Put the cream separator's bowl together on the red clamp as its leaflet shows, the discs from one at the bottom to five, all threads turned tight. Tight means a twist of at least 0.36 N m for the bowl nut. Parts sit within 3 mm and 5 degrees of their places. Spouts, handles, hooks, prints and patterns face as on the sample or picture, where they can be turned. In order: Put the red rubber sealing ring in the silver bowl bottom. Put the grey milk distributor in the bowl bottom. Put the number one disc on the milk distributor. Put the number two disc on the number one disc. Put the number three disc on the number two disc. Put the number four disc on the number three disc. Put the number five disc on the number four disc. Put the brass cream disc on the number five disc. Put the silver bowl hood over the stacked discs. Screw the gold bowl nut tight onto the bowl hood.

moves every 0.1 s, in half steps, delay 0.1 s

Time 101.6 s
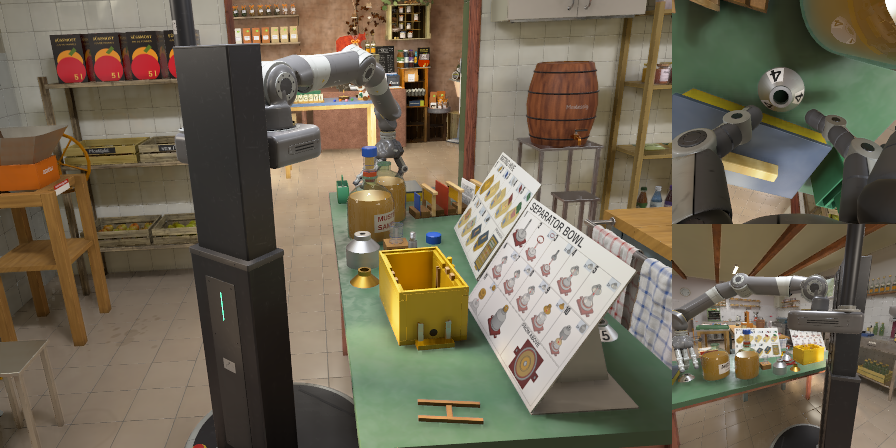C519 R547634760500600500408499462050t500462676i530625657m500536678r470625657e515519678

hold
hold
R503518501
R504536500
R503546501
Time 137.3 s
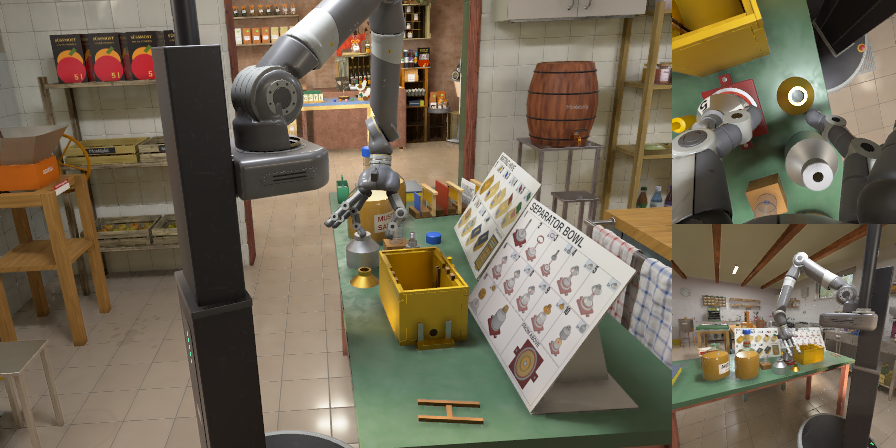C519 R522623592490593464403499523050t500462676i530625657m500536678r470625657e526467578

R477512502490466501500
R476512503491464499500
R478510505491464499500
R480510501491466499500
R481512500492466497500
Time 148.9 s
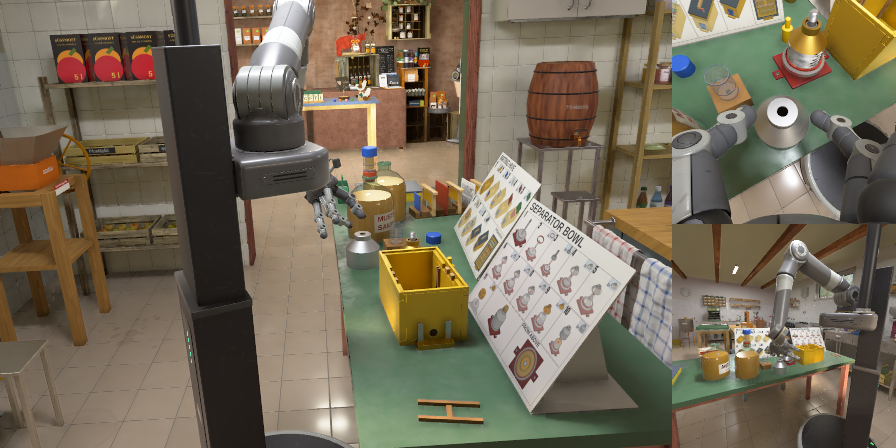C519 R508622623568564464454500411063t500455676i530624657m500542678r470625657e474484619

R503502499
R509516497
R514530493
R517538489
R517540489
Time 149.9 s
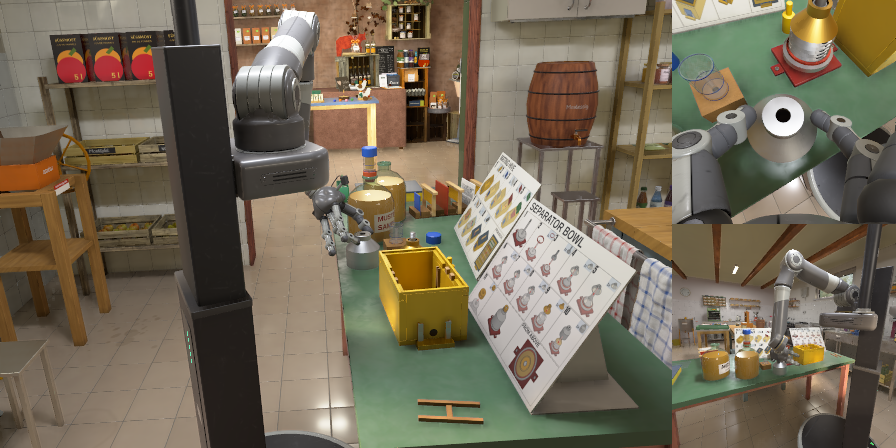C519 R513634620568564464454500411063t500455676i530624657m500542678r470625657e477494623

hold
Rt500504500m500496500
Rt500505500m500495500
Rm500495500
Rt500505500m500495500
Rt500505500m500495500
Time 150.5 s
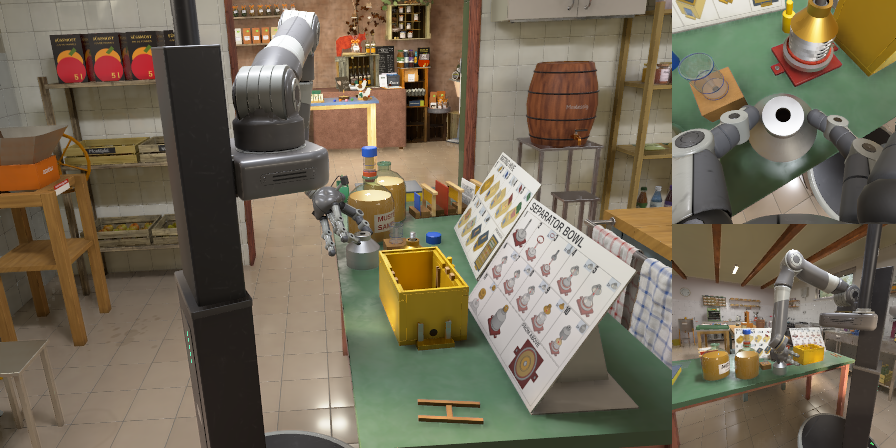C519 R513634620568564465454500411055t500459676i530624657m500537678r470625657e477494623

Rt500505500m500495500
Rt500505500m500495500
Rt500505500m500495500
Rt500501500m500499500
Rt500505499i500498502m500492498r500498502
R501500498t500509498i500493506m500485496r500493506
Rt500512497m500481494
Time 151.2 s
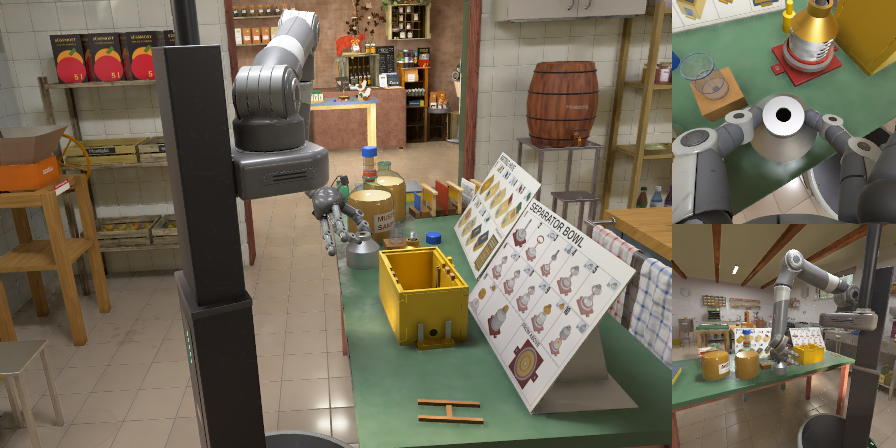C519 R513634620568564465454500411044t500464676i530623658m500531678r470624658e477494623

R501496498i500492506r500492506
R501478498t500513497i500492506m500482495r500492506
R504454498500502500500i500492506r500492506
R515430488500508500500i500492505r500492505
R527412477500516500500i500492505r500492505
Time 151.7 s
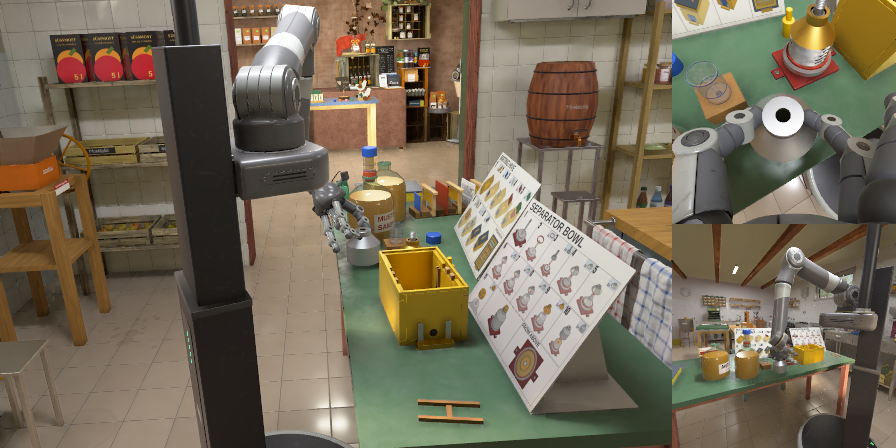C519 R514627620567565464453500412042t500465676i530611668m500530678r470612667e478485620

R539408466500522500500i500492505r500492505
R546412459500526500500i500492505r500492505e544432448
R553418456498530499500r500492504
R558424452498534499500
R561434447498536499500
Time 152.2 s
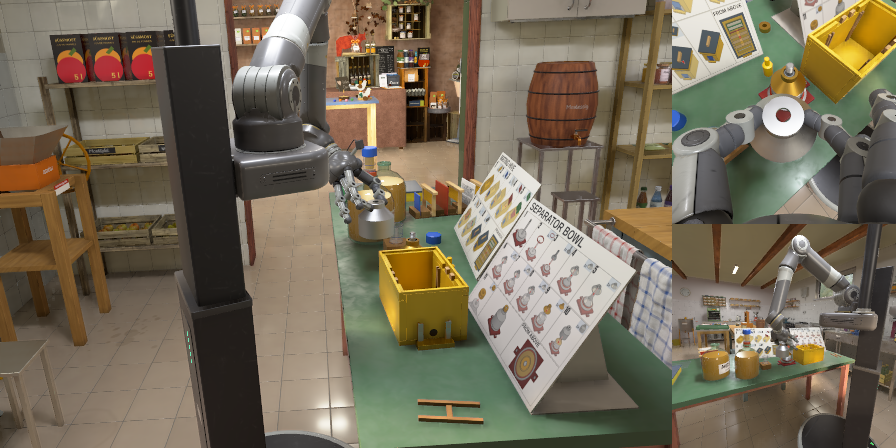C519 R524605610558565451436500423042t500465676i530600674m500531678r470600674e487469608

R566446443498536499500r500496501
R569468443498536499500
R565490445498536499500
R551510459500528500500
R532522473501518498500
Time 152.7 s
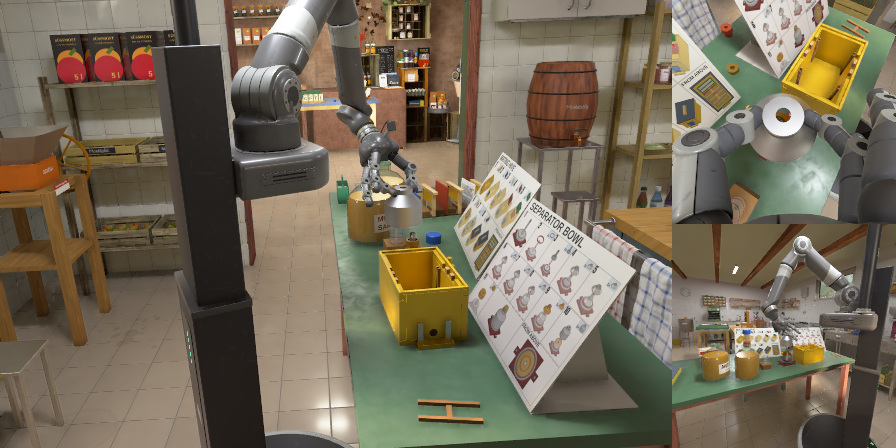C519 R542594594538564434414500450042t500465676i530599675m500531678r470594676e500462597

R513518487
R504506498498502499500
hold
hold
R499510497504498501500
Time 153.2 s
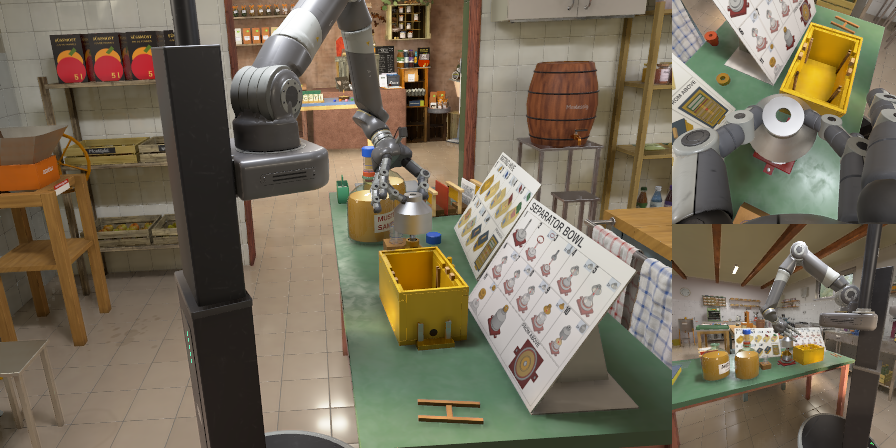C519 R546597591533564430410500457042t500465676i530599675m500531678r470594676e504465597

R498524496506500502500
R497544498
R499560502
R499568502
R500566500
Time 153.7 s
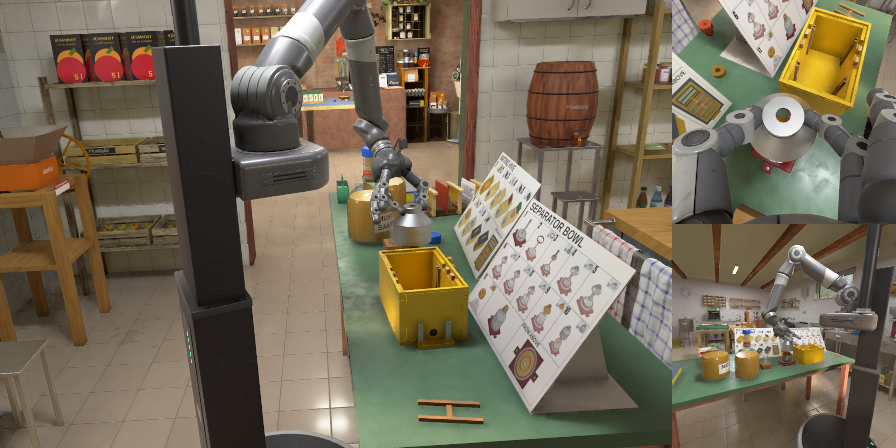C519 R546609591532566432409500457042t500465676i530599675m500531678r470594676e508474602

R501560498
R498552499
R499540502
R500530500
R501524498
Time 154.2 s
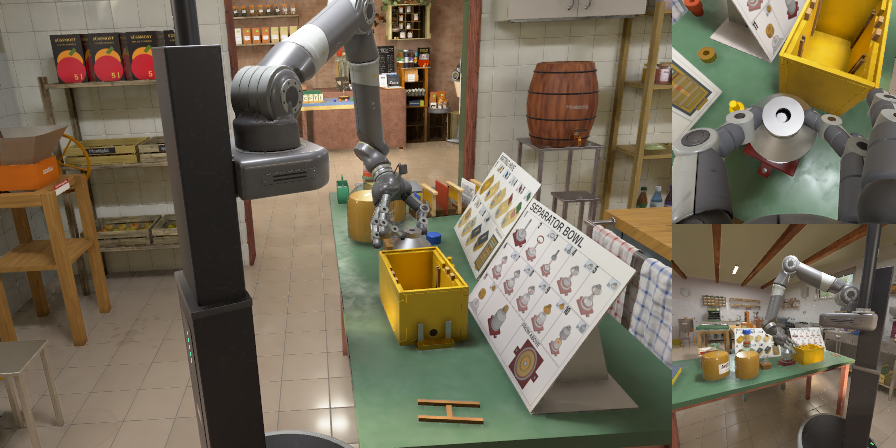C519 R546623591532566432409500458042t500465676i530599675m500531678r470594676e511484607

R499520497
R498510499
R498502499
hold
hold
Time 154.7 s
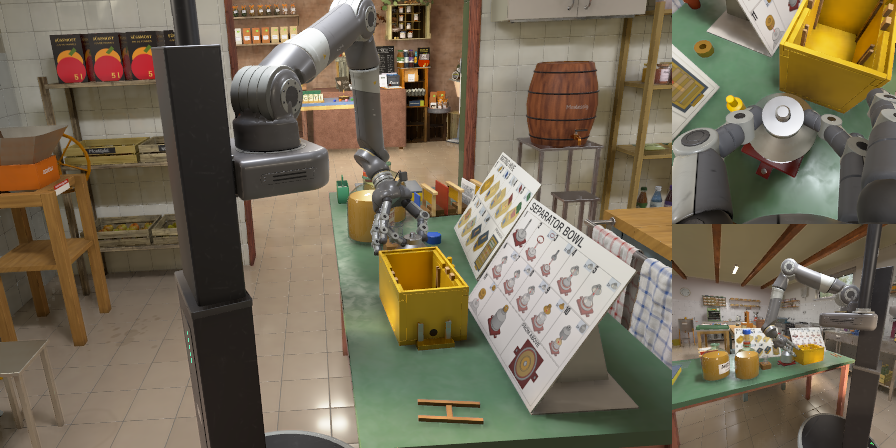C519 R546627591532566432410500457042t500465676i530599675m500530678r470594676e512488608

R500500500
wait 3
Rt500508498m500489497
Rt500501500m500498500
Rt500499500m500501500
Rt500498500m500502500
Rt500497500m500503500
Rt500494500i500505497m500507500r500506498
Rt500492500i500514491m500509500r500518491
Rt500495500i500519487m500507500r500520489
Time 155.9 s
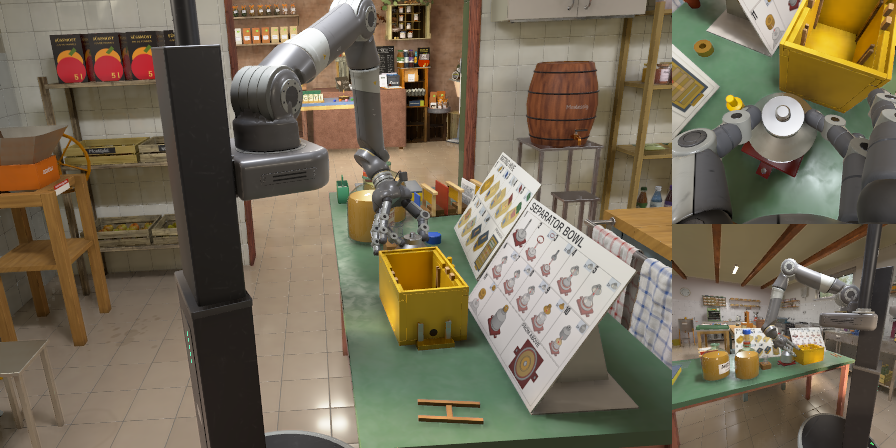C519 R546627591532566432410500457056t500459676i530604672m500538678r470601673e512488608

Rr500518489
Ri500512491r500514490
R500492500i500508494r500509492
R499476497r500505495
R499460497i500502498r500504496
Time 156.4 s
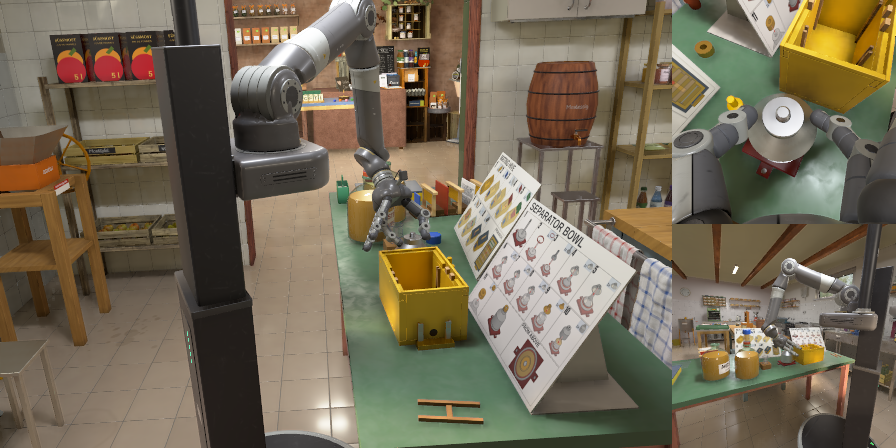C519 R546625591532566432410500457062t500457676i530624658m500541678r470620661e511485607

R501448496r500503497
R510446488503502502500i500502498r500503497
R530452469509508504500
R551462452514514507500r500506494
R569470443521516509500
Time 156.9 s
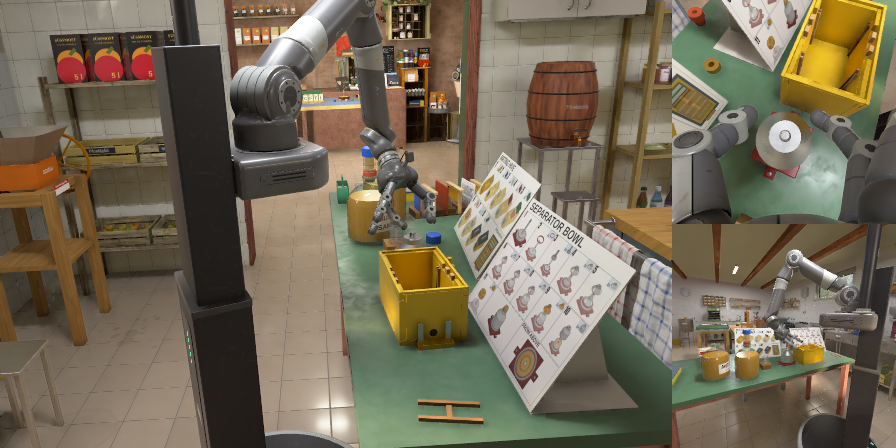C519 R552612584527572436407500462062t500457676i530622659m500541678r470618663e514471596

R582476441523518508500i500503497
R587482445525520509500
R588486450528520509500
R594486456529520507500
R595488462528520504500
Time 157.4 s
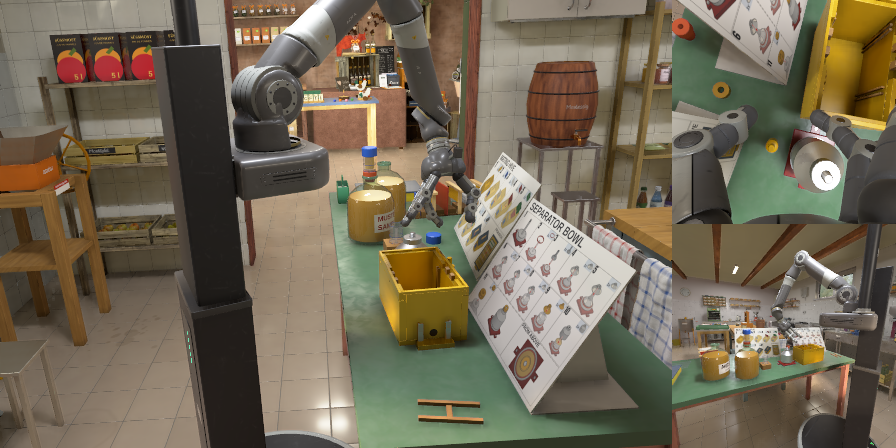C519 R573607571511586450402500478062t500457676i530622659m500542678r470619662e525464575

R595492469528520504500
R598494476528520504500
R599494481529520503500
R600494487529520500500
R600496494528520497500
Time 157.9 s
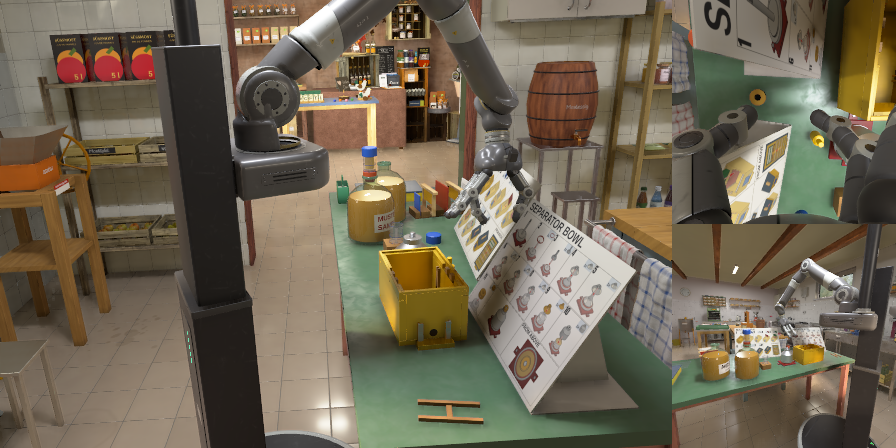C519 R600605565500596473400499498062t500457676i530622659m500542678r470619662e538466553

R599500503528518497500
R597504509528518497500
R586510511524516497500
R565514510517510497500
R541514508509506497500
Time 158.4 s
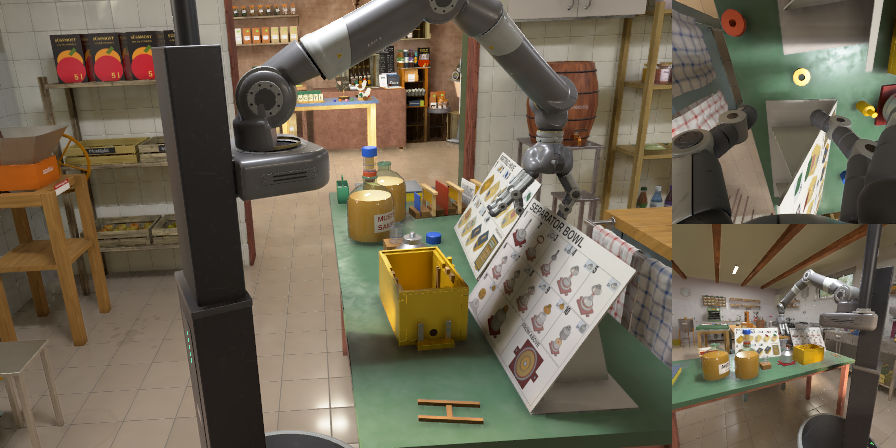C519 R626606566499600497401499515062t500457676i530622659m500542678r470619662e550480539

R514508507
R501504503
hold
hold
R505516496t500501500i500502498m500498500
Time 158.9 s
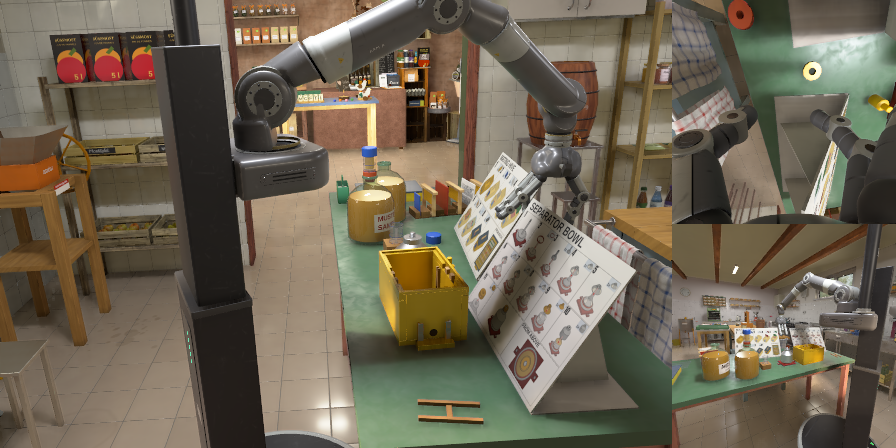C519 R629608567500600500401500517062t500457676i530622659m500542678r470619662e552484538

R509530489500498500500t500505499i500501499m500493499r500504496
R510538485t500503500i500503497m500497500r500506495
R508538484t500505499i500503498m500494499r500505496
R504540486t500500501i500505496m500501500
R504538491501496498500t500499500i500503497r500503497
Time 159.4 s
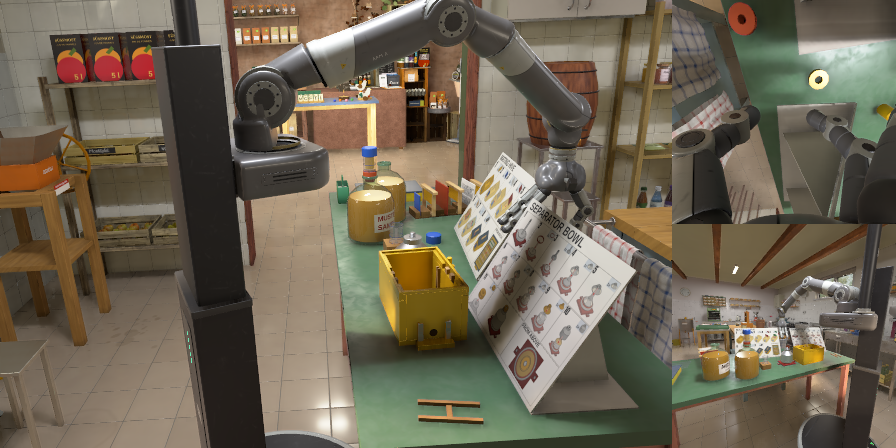C519 R632616564500600500401500516052t500461676i530622659m500536678r470623659e555490537

R502538494501490498500
R501536498500486500500i500501499
R497532501500486500500i500503497
R496530502500486500500
R492532502500486500500
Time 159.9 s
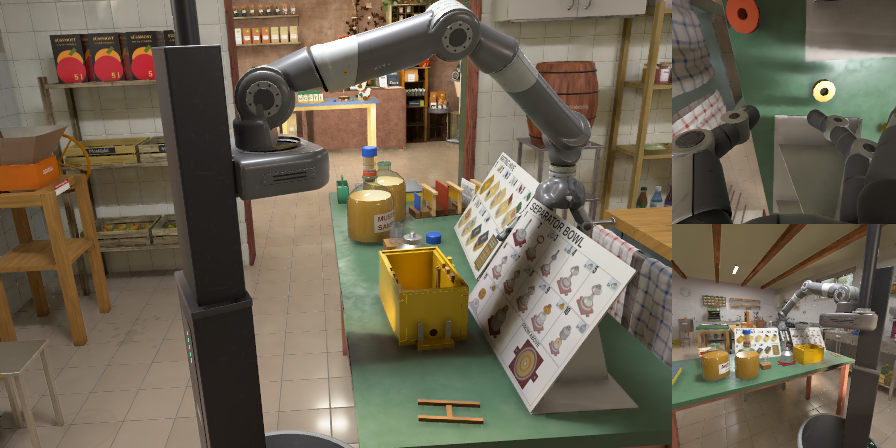C519 R632626563500600500400500505056t500459676i530623659m500538678r470625657e557497536

R491534503500486500500
R485534504500490500500e504518486
R482536505501494498500e505516482
R480536501501502498500
R477536502500506500500
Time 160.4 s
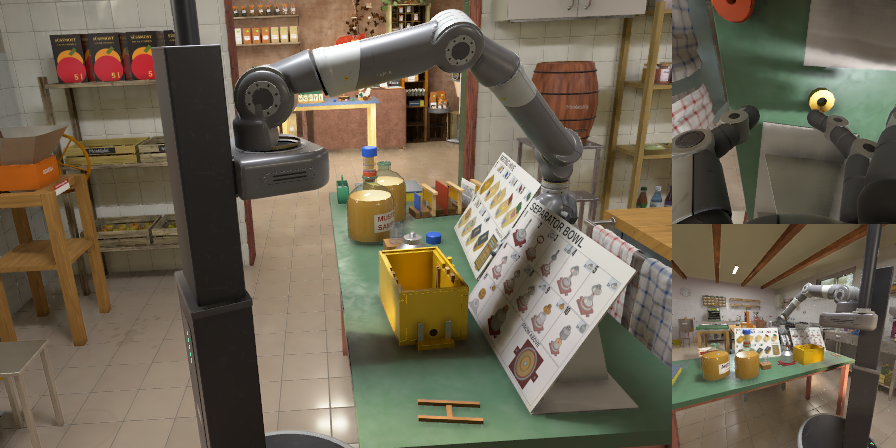C519 R628636564500600500400500496056t500459676i530622659m500538678r470625657e559503533

R473532504500508500500
R472528503500510500500
R468526501500510500500
R466526501500508500500
R466526504500506500500
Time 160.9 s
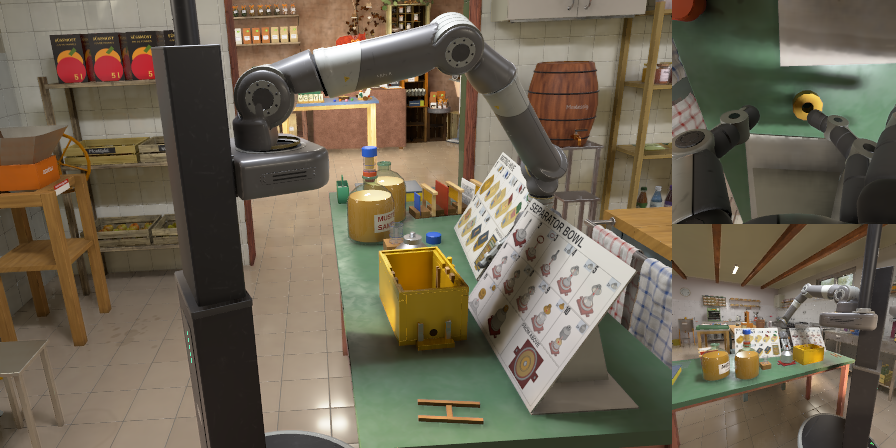C519 R619646564500600500400500505056t500459676i530622659m500538678r470625657e559504535

R468526505
R473526504
R477524502
R487514501
hold
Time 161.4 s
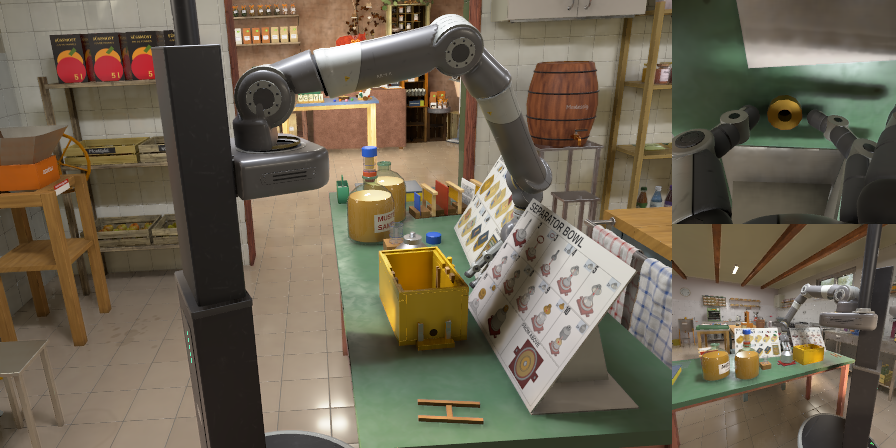C519 R613652565500600500400500506056t500459676i530622659m500538678r470625657e559504536

hold
Rt500504500i500502498m500497501
Rt500505500m500496500
hold
Rt500505500i500503497m500495500
Rt500505500m500496500
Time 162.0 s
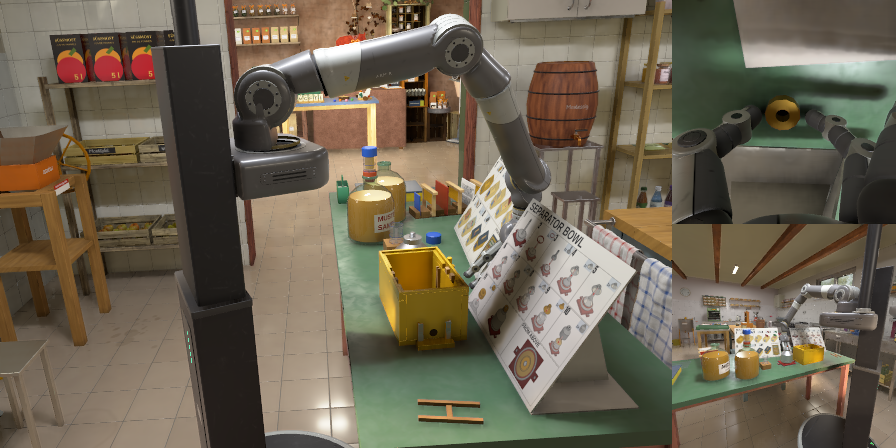C519 R613652565500600500400500506049t500462676i530621660m500535678r470625657e559504536

Rt500505500m500496500
Rt500505500m500496500
Rt500505500m500496500
Rt500505500m500496500
Rt500501500m500500501
Rt500504499i500503497m500494499r500498502
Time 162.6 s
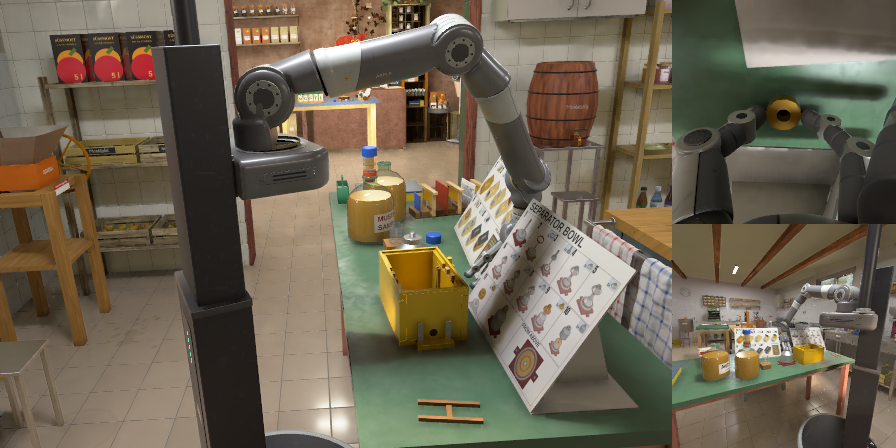C519 R613651565500600500400500506039t500468676i530621661m500530678r470625657e559504536

Rt500509497i500499501m500487496r500493506
R500502500t500512496i500495504m500482494r500493506
R511488498i500493505r500492506
R523474498t500512497i500492506m500483495r500492506
R534466496i500492505r500492506
R537468495500496500500i500492505r500492505
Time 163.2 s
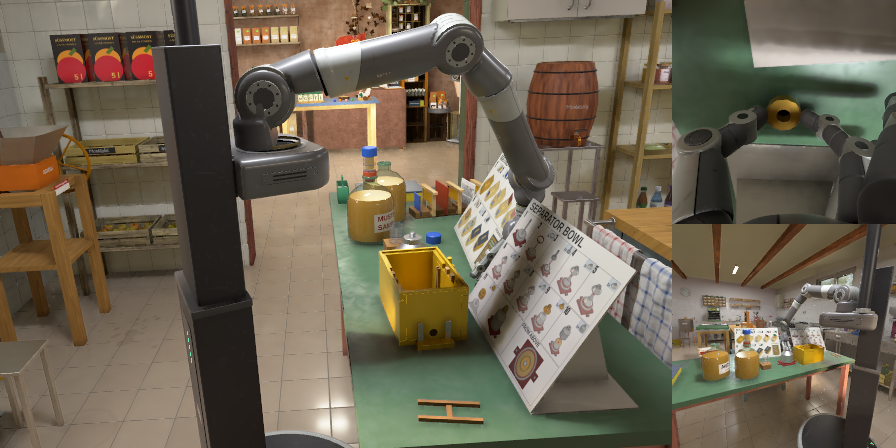C519 R615649565500600500400500506036t500469675i530613666m500528678r470615664e559504535

R537470495500492500500i500493504r500492505
R535470497500492500500i500493504r500492505
R534466496500490500500i500493504r500492505
R531462497500490500500i500494503r500492504
R528460497500492500500
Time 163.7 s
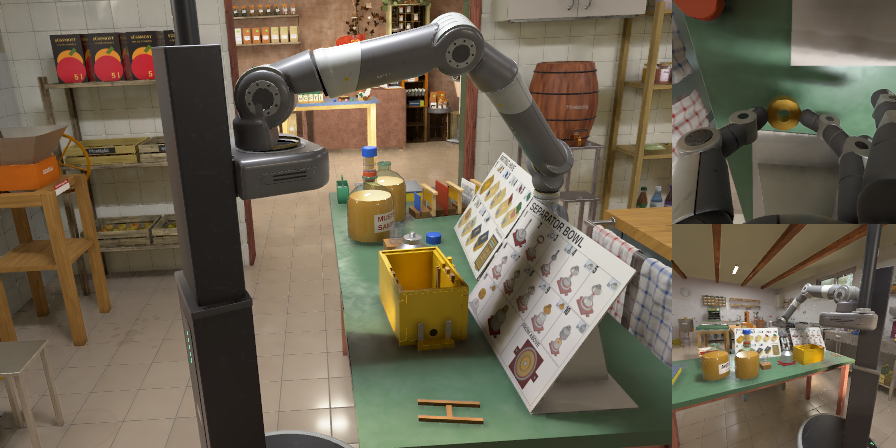C519 R626639564500600500400500499036t500469675i530601674m500528678r470602673e559504533

R523460498
R518458498500506500500i500497501r500496501
R515458496500512500500
R511462495500514500500
R507466497500516500500
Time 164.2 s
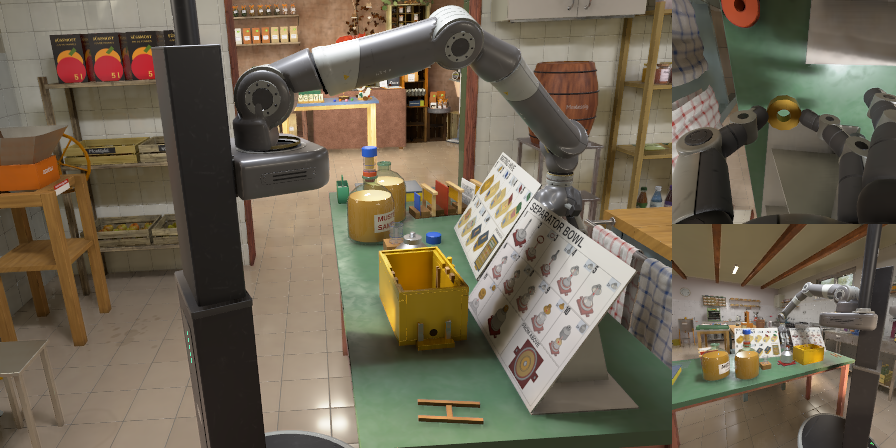C519 R631629563499600500400499500036t500469675i530596676m500528678r470595676e558500533

R503464499500516500500
R499460502500516500500
R497456505500512500500
R495452511500508500500
R490442522
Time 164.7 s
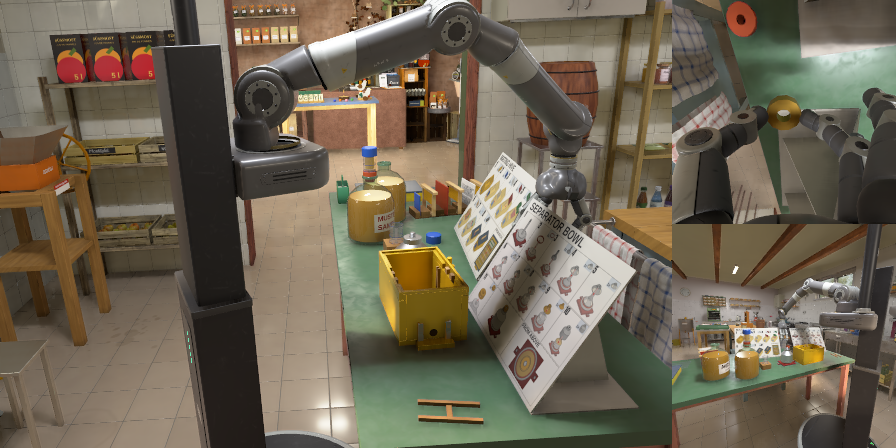C519 R632617563500600501401500515036t500469675i530595676m500528678r470594676e555491533

R485436526
R472446517500498500500
R455462503500494500500
R431476492499488502500
R410488488499484502500
